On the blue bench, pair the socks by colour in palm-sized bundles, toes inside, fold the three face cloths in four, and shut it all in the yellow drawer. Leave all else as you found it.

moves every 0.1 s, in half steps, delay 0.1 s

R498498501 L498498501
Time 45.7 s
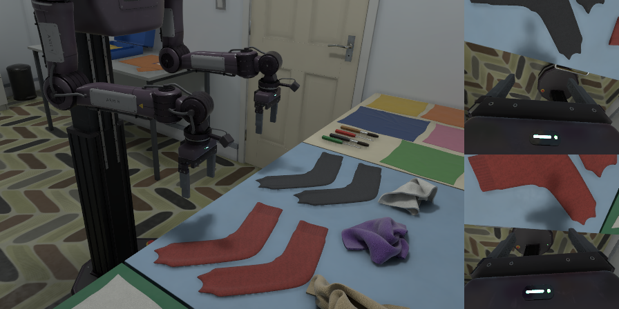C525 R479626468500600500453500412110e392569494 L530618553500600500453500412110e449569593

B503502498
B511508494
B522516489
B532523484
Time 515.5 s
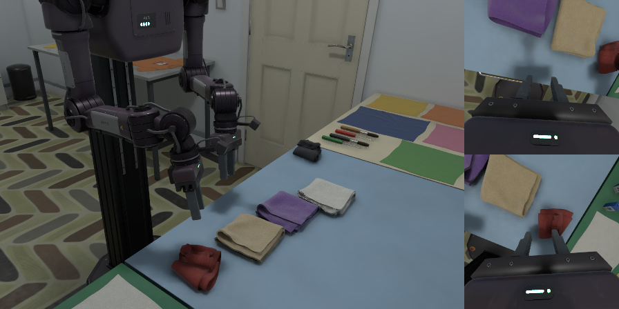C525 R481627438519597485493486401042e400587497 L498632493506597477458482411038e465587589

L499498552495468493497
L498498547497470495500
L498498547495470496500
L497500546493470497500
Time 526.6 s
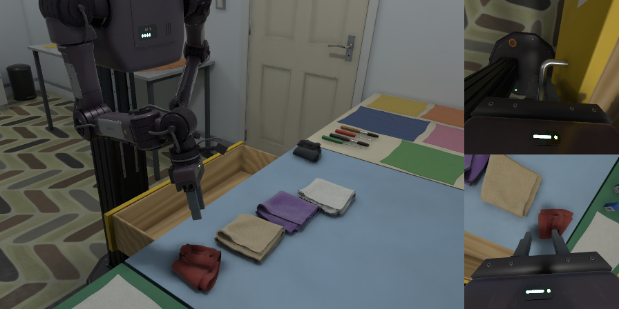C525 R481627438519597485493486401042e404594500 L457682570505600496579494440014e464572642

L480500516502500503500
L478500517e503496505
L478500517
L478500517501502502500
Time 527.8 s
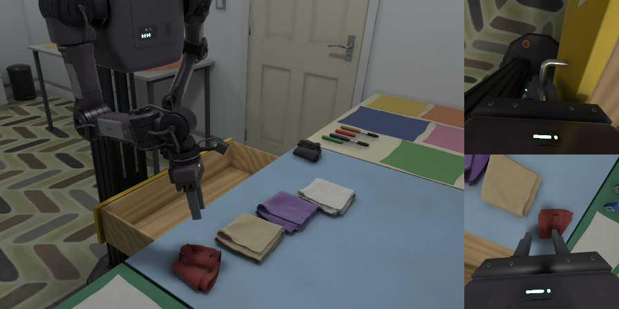C525 R481627438519597485493486401042e404594500 L446682579500600500579500439014e462569645

hold
L498498501501500502504
L498494501
L498482501
L498468501
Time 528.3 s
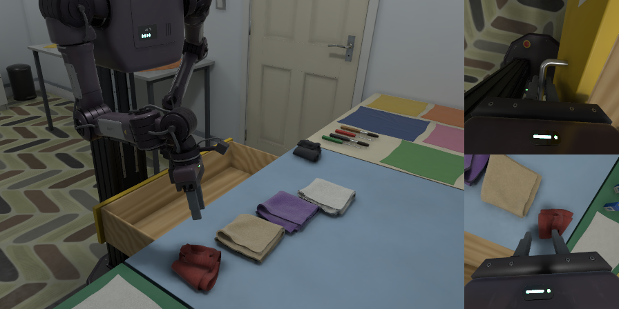C525 R481627438519597485493486401042e404594500 L446681579500600500580501439014e462569645

L497454499e519484514
L500442500499502498500
L503434501498506497500
L504430499497508495504
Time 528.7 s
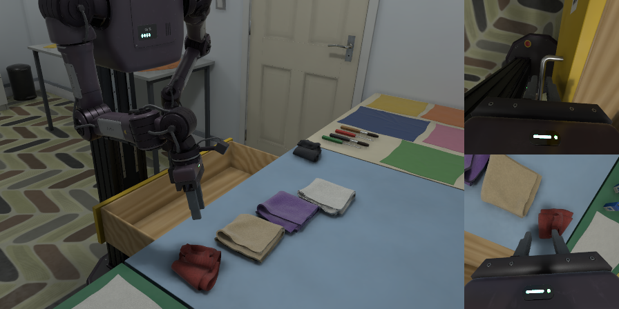C525 R481627438519597485493486401042e404594500 L446671579500600500579500439018e465565648

L509432499495510493500
L513442498497512492504
L519460496498520494500
L525474495500528493504e532500497
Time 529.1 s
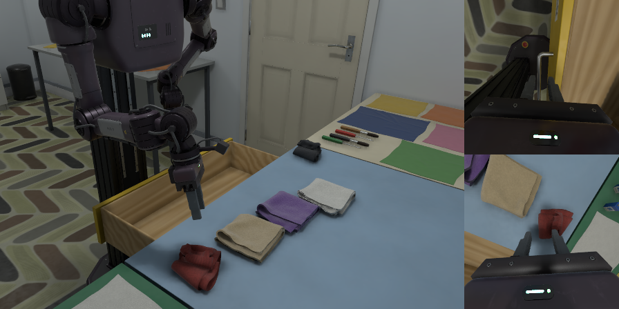C525 R481627438519597485493486401042e404594500 L448657579504600497574495433026e471561651

L533482492500530493500
L540488492500530493504
L545490491500530493500
L549490491498528494504
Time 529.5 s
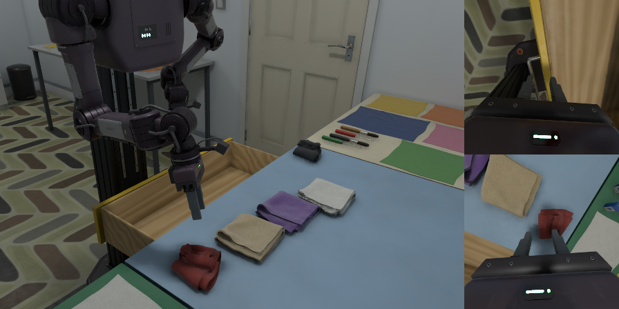C525 R482627438519597485493486401042e404594500 L455652577508600496557492418034e478560651

L553490488498528494500
L554490487500530493503
L555490484501530494500
L556492483499530496504
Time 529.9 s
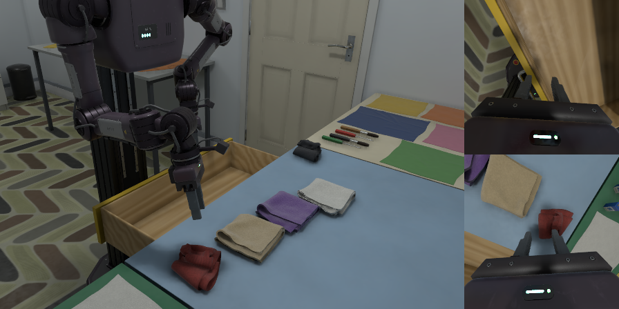C525 R481627438519597485493486401042e404594500 L467650575511599493536489407041e487555652

L555490484498530494500
L552490484498528494500
L550490481501528494500
L547488480503530493505
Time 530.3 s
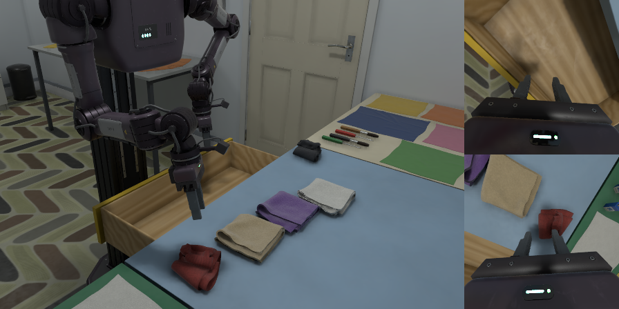C525 R482627438519597485493486401042e404594500 L480648571514598490514488402045e494549652

L547488480503532493500e518500490
L549488479503532493500e517504489
L552488477503530493500e509512489
L551488475504530495504e505522487
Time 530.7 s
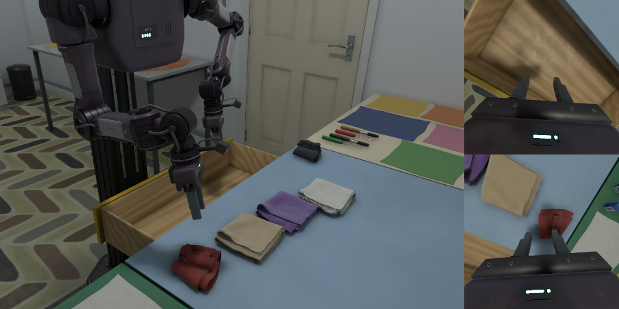C525 R481627438519597485493486401042e404594500 L492646567516598488489490401050e498548650

L551488475504530495500
L551488472503530493500
L551490472504530492500
L549490472503528493500
